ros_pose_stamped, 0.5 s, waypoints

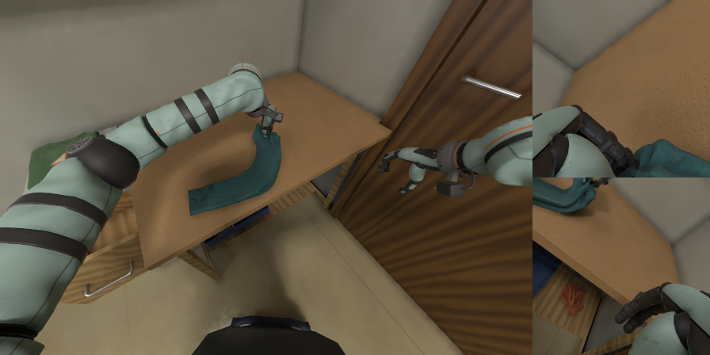R 511 -280 864, 0 0 -100, 94 33 0, 49, tips 12 9 104, 17 71 105, 3 70 105. L 698 26 851, 0 0 -100, -95 32 0, 3, tips 12 -20 104, 18 -36 103, 4 -35 104. Base. Head 3 34. Camera 242 3 1206, 61 4 -79, 5 -100 -2
right_pose: {position: {x: 0.5105, y: -0.2799, z: 0.8640}, orientation: {x: 0.579, y: 0.816, z: 0.000, w: 0.002}}
right_gripper: {position: 0.0493}
right_thumb: {thumb_x: 0.0124, thumb_y: 0.0086, thumb_z: 0.1042}
right_index: {index_x: 0.0175, index_y: 0.0707, index_z: 0.1049}
right_middle: {middle_x: 0.0031, middle_y: 0.0703, middle_z: 0.1047}
left_pose: {position: {x: 0.6981, y: 0.0255, z: 0.8510}, orientation: {x: -0.582, y: 0.813, z: 0.000, w: 0.000}}
left_gripper: {position: 0.0028}
left_thumb: {thumb_x: 0.0125, thumb_y: -0.0203, thumb_z: 0.1039}
left_index: {index_x: 0.0178, index_y: -0.0361, index_z: 0.1033}
left_middle: {middle_x: 0.0041, middle_y: -0.0354, middle_z: 0.1038}
base: {forward: 0.0000, left: 0.0000, turn_left: 0.000}
head: {pan: 0.052, tilt: 0.600}

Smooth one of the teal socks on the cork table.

right_pose: {position: {x: 0.5111, y: -0.2805, z: 0.8636}, orientation: {x: 0.578, y: 0.816, z: 0.000, w: 0.001}}
right_gripper: {position: 0.0491}
right_thumb: {thumb_x: 0.0125, thumb_y: 0.0084, thumb_z: 0.1042}
right_index: {index_x: 0.0174, index_y: 0.0709, index_z: 0.1049}
right_middle: {middle_x: 0.0031, middle_y: 0.0705, middle_z: 0.1047}
left_pose: {position: {x: 0.6082, y: 0.0865, z: 0.8844}, orientation: {x: -0.439, y: 0.898, z: 0.000, w: -0.003}}
left_gripper: {position: 0.0000}
left_thumb: {thumb_x: 0.0143, thumb_y: -0.0410, thumb_z: 0.0984}
left_index: {index_x: 0.0155, index_y: -0.0264, index_z: 0.0981}
left_middle: {middle_x: 0.0042, middle_y: -0.0309, middle_z: 0.1014}
base: {forward: -0.0002, left: 0.0001, turn_left: 0.000}
head: {pan: 0.049, tilt: 0.600}
